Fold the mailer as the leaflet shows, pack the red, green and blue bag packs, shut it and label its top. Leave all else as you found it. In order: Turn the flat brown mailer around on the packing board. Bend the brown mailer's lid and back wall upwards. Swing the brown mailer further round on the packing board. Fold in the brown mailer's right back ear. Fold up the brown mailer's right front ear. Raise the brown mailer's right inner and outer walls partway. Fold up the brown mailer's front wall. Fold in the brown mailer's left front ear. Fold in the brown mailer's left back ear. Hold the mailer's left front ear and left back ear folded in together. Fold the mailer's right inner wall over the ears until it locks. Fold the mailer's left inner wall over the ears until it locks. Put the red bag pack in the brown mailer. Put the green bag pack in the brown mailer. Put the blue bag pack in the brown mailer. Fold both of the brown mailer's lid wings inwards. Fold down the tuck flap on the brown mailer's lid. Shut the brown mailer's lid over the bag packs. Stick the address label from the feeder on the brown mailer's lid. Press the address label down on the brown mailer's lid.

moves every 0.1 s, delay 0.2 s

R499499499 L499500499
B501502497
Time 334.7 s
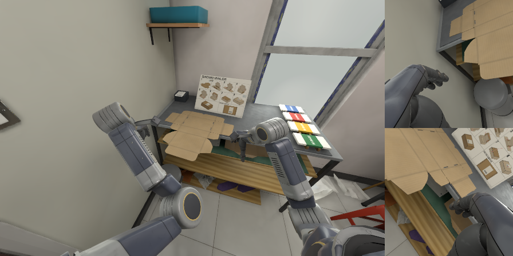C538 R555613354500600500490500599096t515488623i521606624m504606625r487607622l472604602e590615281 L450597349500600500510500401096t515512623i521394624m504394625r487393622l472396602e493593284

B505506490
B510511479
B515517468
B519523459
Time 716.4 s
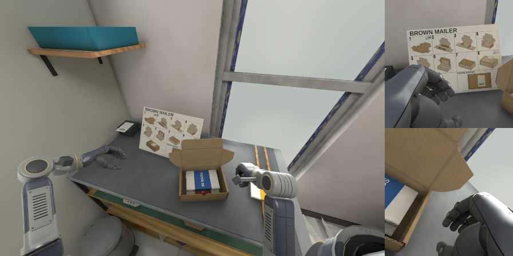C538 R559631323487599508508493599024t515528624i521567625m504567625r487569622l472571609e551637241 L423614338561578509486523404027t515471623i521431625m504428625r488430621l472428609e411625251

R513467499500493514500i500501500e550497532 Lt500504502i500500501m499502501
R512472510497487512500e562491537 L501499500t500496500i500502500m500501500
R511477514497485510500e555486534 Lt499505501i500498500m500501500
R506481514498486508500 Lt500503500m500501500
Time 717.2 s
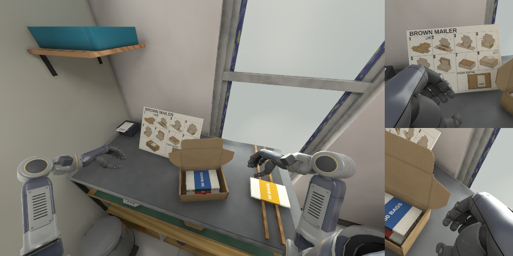C538 R565612327461592498484496599028t515525624i521568626m504568625r487569622l472571609e579630260 L423613337561578509486523404027t515474624i521432625m504432625r488431621l472429609e411625251

hold
hold
B499499500
B493493498
B483483494
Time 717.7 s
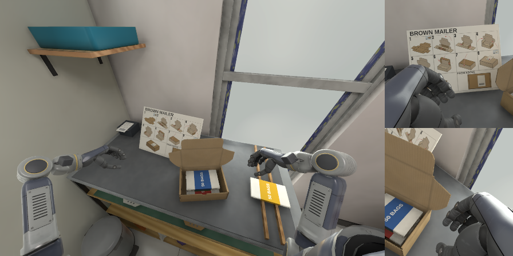C538 R565612327461592498485495599028t515525624i521568626m504568625r487569622l472571609e579630260 L423613337561578509486523404027t515474624i521432625m504432625r488431621l472429609e411625251

B473473490
B467467488
B466466488
B471472490
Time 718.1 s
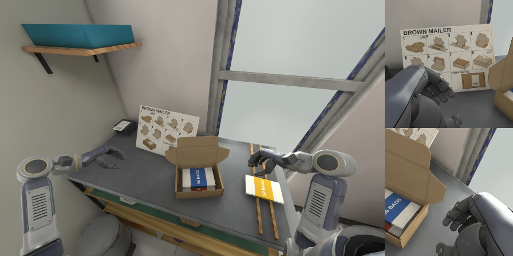C538 R566612326461592498485496599028t515525624i521568626m504568625r487569622l472571609e583630257 L424614337562578509486523404027t515474624i521432625m504432625r488431621l472429609e415625248

B482482493
hold
hold
hold
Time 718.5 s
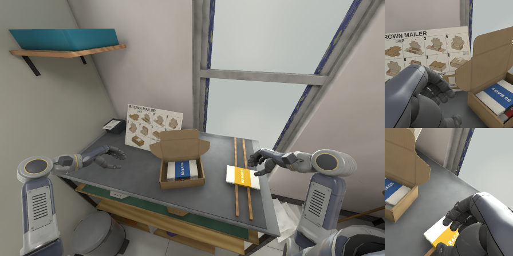C538 R564613328460592499485495599028t515525624i521568626m504568625r487569622l472571609e576630263 L422613338561579510486523404027t515474624i521432625m504432625r488431621l472429609e408625253

hold
hold
hold
hold
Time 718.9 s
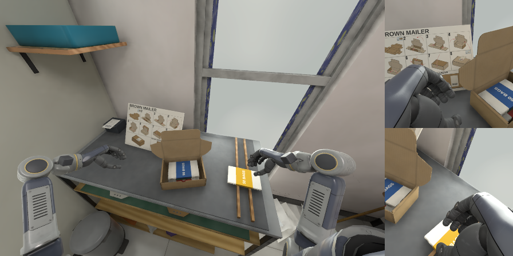C538 R565612327461592498485496599028t515525624i521568626m504568625r487569622l472571609e580630259 L423614337561578509486522404027t515474624i521432625m504432625r488431621l472429609e412625250

hold
hold
hold
R494500508500501503500 L505501509498498497500
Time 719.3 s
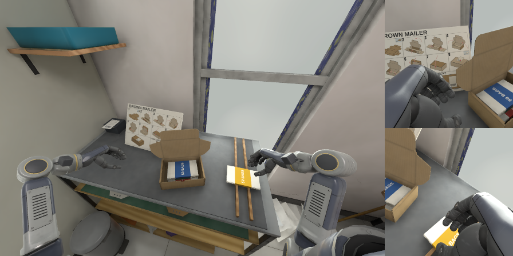C538 R565613327461592498485495599028t515525624i521568626m504568625r487569622l472571609e579630260 L423613338561578509486523404027t515474624i521432625m504432625r488431621l472429609e411625251

R488502518499503507500 L511502522495495493500
R480504530499504511500 L517504535493492490500
R474505540499506513500 L520506543492491488500
R472505543499507514500 L521507546491490487500
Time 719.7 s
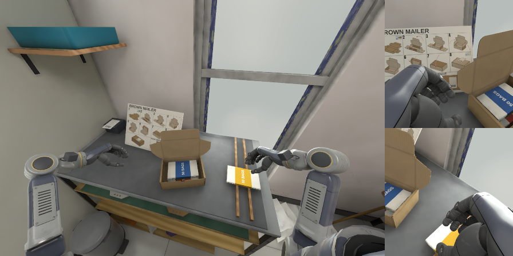C538 R561613333455589499488495599028t515525624i521568626m504568625r487569622l472571609e578630263 L426614345566575509492518402027t515474624i521432625m504432625r488431621l472429609e411624256

R472505543499507515500 L521507544491490487500
R471504542499506516500 L523508537493491488500
R471504542499506515500 L525511529494493491500
R471505542499507515500 L526514517497495495500
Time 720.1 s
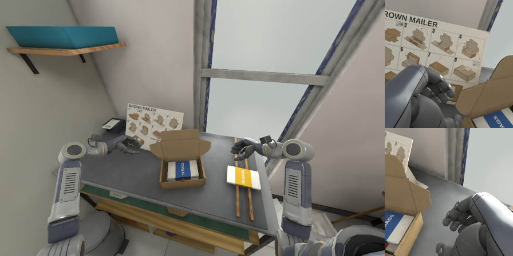C538 R548615352437577501498496600028t515525624i521568626m504568625r487569622l472571609e575629269 L436617364578562509508505400027t515474624i521432625m504432625r488431621l472429609e414621265

R471506541499507515500 L524515507
R471508533499506512500e494497512 L520513502
R472511523500504508500 L514509501
R473514513500503504500 L508505499
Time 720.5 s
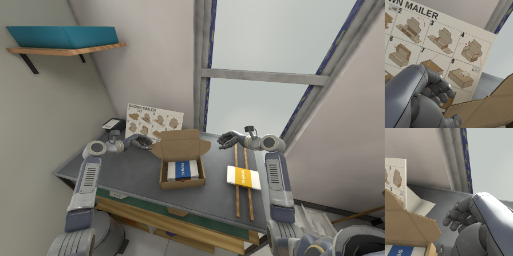C538 R535617371422562506507499600028t515525624i521568626m504568625r487569622l472571609e572627275 L447623371581557511513500401027t515474624i521432625m504432625r488431621l472429609e418623266

R475515505
R481512500
R487508499
R494504500 L500499499
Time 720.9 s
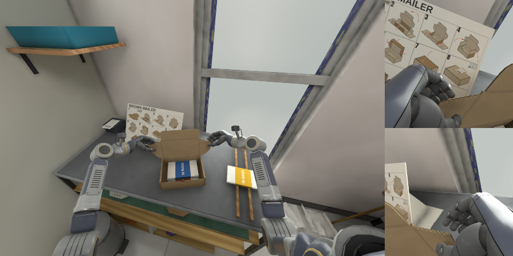C538 R523623376419558508510500600028t515525624i521568626m504568625r487569622l472571609e568628275 L450625371581557511514500401027t515474624i521432625m504432625r488431621l472429609e419624266

hold
R500500499
hold
hold
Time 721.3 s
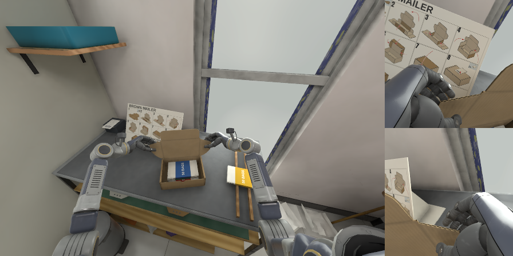C538 R521625376419558508510500599028t515525624i521568626m504568625r487569622l472571609e568629275 L450625371581557511514500401027t515474624i521432625m504432625r488431621l472429609e419624266

hold
R500498498
hold
hold
hold
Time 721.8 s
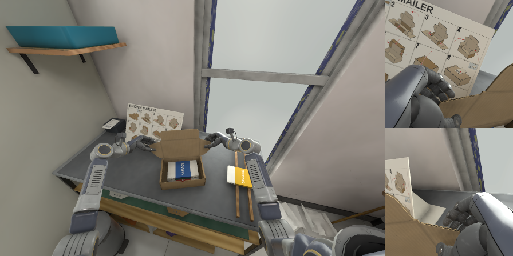C538 R521625376419558508510500599028t515525624i521568626m504568625r487569622l472571609e568629275 L450625371581557511514500401027t515474624i521432625m504432625r488431621l472429609e419624266

Rt500505500i500494500m500495500r500495500l500495500 Lt500496500i500503500m500505500r500505500l500505500
hold
Rt500505500i500494500m500495500r500495500l500495500 Lt500496500i500503500m500505500r500505500l500505500
Rt500504500i500494500m500495500r500495500l500495500 Lt500496500i500504500m500505500r500505500l500505500
Rt500504500i500494500m500495500r500495500l500495500 Lm500505500r500505500l500505500
Rt500504500i500493500m500495500r500495500l500495500 Lt500497500i500504500m500505500r500505500l500505500
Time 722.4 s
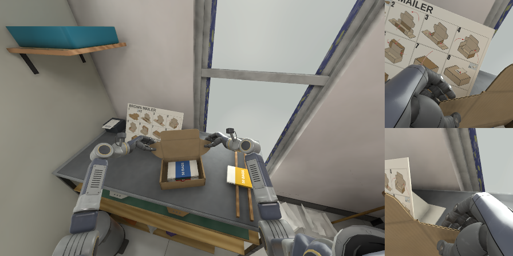C538 R521625376419558508510500599017t515530624i521562626m504563625r487564622l472566609e568629275 L450625371581557511514500401019t515470624i521435625m504437625r488436621l472434609e419624266

Rt500504500i500493500m500495500r500495500l500495500 Lt500497500i500504500m500505500r500505500l500505500
Rt500504500i500493499m500495500r500495500l500495500 Lt500496500i500504500m500505500r500505500l500505500
Rt500504500m500495500r500495500l501495500 Lt500496500i500504500m500505500r500505500l501505500
Rt500505500m500495500r500494500l501495500 Lt500496500i500504500m500505500r500505500l501505500
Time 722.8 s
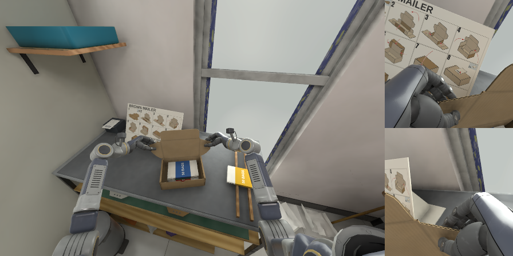C538 R521625376419558508510500599005t515535624i521554626m504556625r487557622l472559609e568629275 L450625371581557511514500401009t515466624i521440625m504444626r488443622l472441609e419624266

Rt500506498i500496499m500499499r500492500l500492500 Lt499496500i500504500r500504500
Rt501516494i499491497m501497498l500494500 Lt499501500i500504500m500501499r500500499
Rt503526488i498485493m501495496r501495498 Li500504500m500500499r500499500l500501500
Rt503528487i498485493r501494497 Lt500494499i500501500m500503499r500501500l500504500
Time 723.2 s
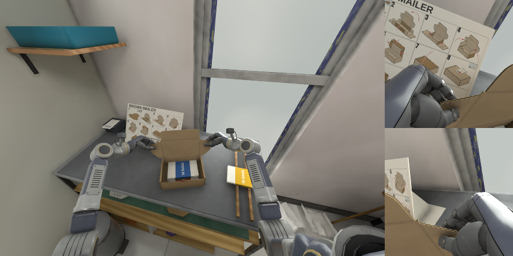C538 R521625376419558508510500599000t515537625i521551626m504552625r487551623l472551609e568629275 L449625371581557511514500401002t515464625i521445625m504448626r488447622l473446609e419624266

Rt503528487i499484493m500494497 Lt502483495i499506498m500506498r500502499
Ri502483493 Lt503474489i499510494m501509496r500504498
R501500499500500501500 Lt503473487i499513493m501510494r501504498
R500499499r502495498 Lt503473488i499513494m501511495l500501500
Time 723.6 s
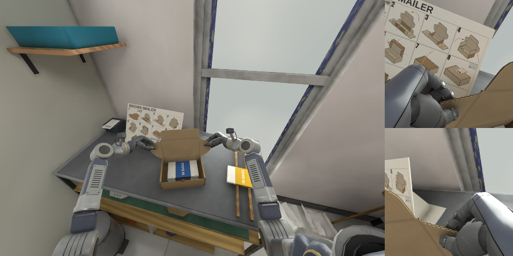C538 R521625376419558508510500599000t516538624i522551626m504551624r486550622l472549609e568629274 L450625371581557511513500401000t515461624i521448625m504448626r487447621l473450609e419624266

Lt503474488
Lm501511495
R501500498500504500500 L501499498500496500500r500503499e499501496
R500500496500511500500 L501499496499488500500
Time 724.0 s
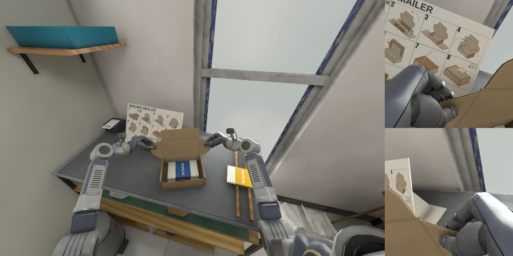C538 R521625376418557508510500600000t515538624i519551626m504551624r487549622l472549609e568629274 L450625371581557511513500401000t515460624i521448625m503448626r488448621l473451609e419624266

R500500493500515500500 L501499493499482500500
R500500492500517500500m501496498 L502499492500480500500
R499500492499517500500 L502499492500480500500
R499500492499517500500 L503500492500480500500
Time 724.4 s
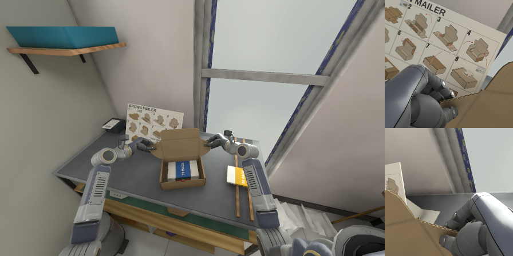C538 R520625375422557524529499596000t515538624i519551626m504551624r487550622l472549609e563632268 L450625370576558529536500407000t515460624i521448625m503448626r487447622l473451609e424629258

R498500492500518500500 L504500491500480500500
R497500491500518500500 L505500490500480500500
R496500490500517501500 L506500490500481500500m502512493r501506498
R495500490499517501500 L507500491499481499500
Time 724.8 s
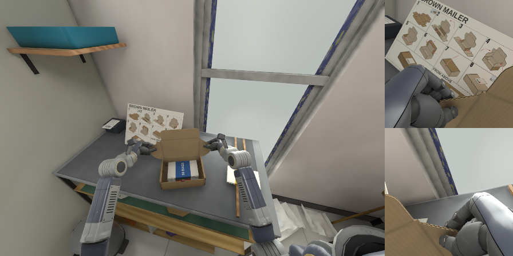C538 R520625373431558543553499585000t515538624i519550625m505551624r487551623l472549609e558635261 L451625367564558551562501421000t515460624i521448625m503448626r487446622l473451609e433634250

R494500490499517500500 L509500491499480499500
R492500491500517500500 L511500492500480500500
R490500491500517501500 L512499493500480500500
R489500492500517501500t502527488r501493497 L514499493500480499500
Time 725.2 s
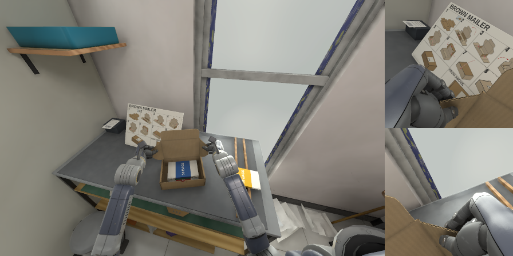C538 R518625370444558560573499569000t515539624i519551626m505551624r487551623l472549609e555635258 L453625364547558567582501442000t515460624i521448625m507448626r487447622l473451609e439635246

R487500493500516500500 L515499495500481499500
R486500494500516500500 L516499497500481499500
R486500495500513501500i501481492 L515499499500485500500
R488500496 L513499500500493500500
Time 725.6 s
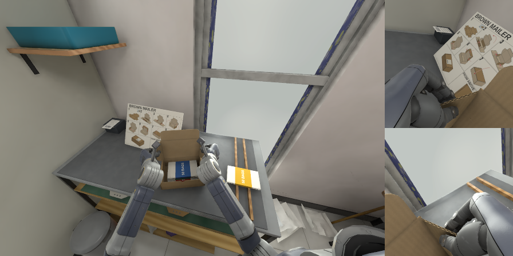C538 R515625368461557572588499548000t515539624i518552626m505551624r487548622l472549609e552635263 L457625362525558578595500469000t516460624i521448625m507449626r488449621l473451609e441634251

R490500497 L509499500
Ri500482492 Lm498512494r500500501
R494499498499498500500 L505499500r500501500
hold
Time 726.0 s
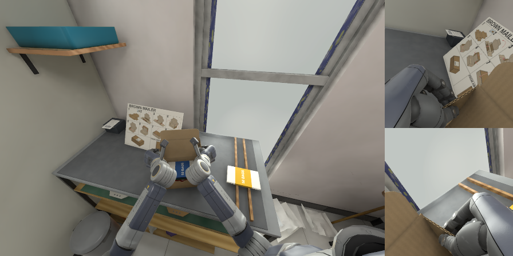C538 R513625367466557575591500541000t516539624i520553626m505551624r487547621l472549609e550634265 L459625362519557580597500477000t516460624i521446625m505449625r488451621l473451609e442634255

Rt499526488i498483493m500496499r501497499 Lm503509495r500502499
R495499499
R496499499500496500500t499513495i498491497m500498499r500499499 L504499500500504500500t500486495i499508497m501505498r500501500
R499498499500492500500t499500500i497499500m500500499r499500500 L501499499500508500500t499500500i500501500m497501500r500499500
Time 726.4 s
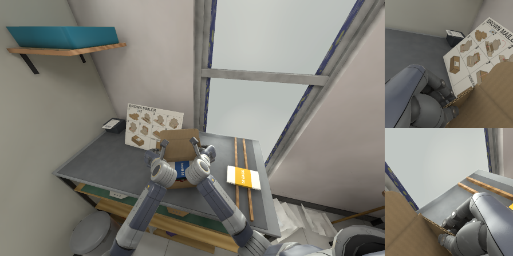C538 R513625367466558574591500541000t518539624i525553627m505551625r488547622l472549609e550634266 L459625362519557580597500477000t517460624i521446625m504449625r488452621l473451609e442634255

R502498500500487500500t499499500i498501500m500502500r500502500l500502500 L497499499500513499500t499502500i500499500m498500500r500498500l500498500
R507497500500482500500t499497500i500505501m500503500r500503500l500503500 L492499498499517499500t500503500i500498500m499498500r500497500l500497500
R512496500500480500500t499497500i500505501m500504500r500504500l500505500 L489497497499519500500t500503499i500497499m499497499r500495500l500496500
R515494500501480501500t499493500i499508499m500508500r500513501l500512500 L486495497500520500500t500507500i500492500m499489499r500493500l500488500
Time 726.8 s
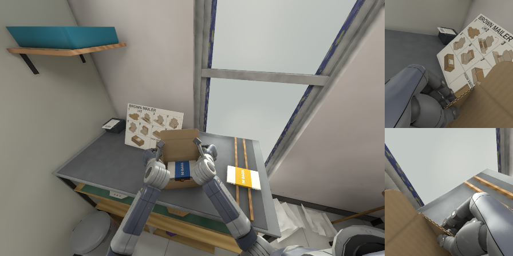C538 R514625367454558567583500556003t518537624i523557627m505553625r487549622l472551609e553635260 L458625361532558575592500461002t516463624i521443626m502447626r488450621l473450609e441635249

R517493500500481501500t499485500i499512499m500512500r500518500l500518500 L484493497500520500500t499515500i500488499m500484499r499480502l499481500
R518492500500481500500t498488500i499512498m500513501r501518499l500517500 L482492496500519500500t499512500i500487500m501485500r499485501l500483500
R519491500500481500500m500510501r501509499l500511500 L481491496500519500500t499508500i500492500r500491500l501490500
R520489500501481500500i499503499r500505500l500506500e512498510 L480489497501519500500m502497500r501495499l501494500e484497507
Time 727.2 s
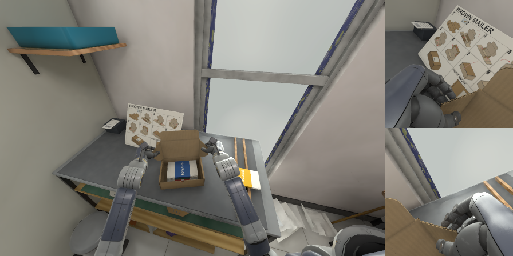C538 R520622367436558551563501578027t516525625i522569626m505566625r487567622l472568609e555636256 L452622360552558563577499436028t515475624i521432625m501432625r487434622l472432609e439636245

R519490501501481500500m499503500r500502500 L482490498501519500500
R517492503500481502500l500501500 L483493499501519498500m502500500r500497500
R513497506501481505500 L487498502501519496500
R508503508501482507500 L491503506502518493500
